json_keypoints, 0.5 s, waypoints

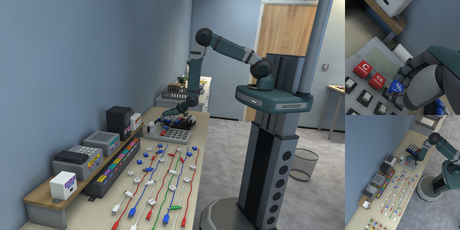R 492 -261 863, 15 -15 -98, 85 -48 21, 19, tips 15 28 124, 24 61 125, 7 63 125. Base. Camera 846 963 1373, -29 -90 -32, -96 29 5
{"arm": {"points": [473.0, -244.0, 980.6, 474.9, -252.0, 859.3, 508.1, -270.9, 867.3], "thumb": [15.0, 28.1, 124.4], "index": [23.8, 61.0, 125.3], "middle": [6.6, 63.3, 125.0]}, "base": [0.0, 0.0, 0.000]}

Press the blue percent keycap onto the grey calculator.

{"arm": {"points": [465.4, -255.9, 974.7, 481.7, -256.2, 855.2, 500.3, -270.9, 860.2], "thumb": [15.7, 37.6, 122.1], "index": [23.1, 56.3, 123.7], "middle": [6.4, 60.3, 123.6]}, "base": [-0.1, 0.0, 0.000]}
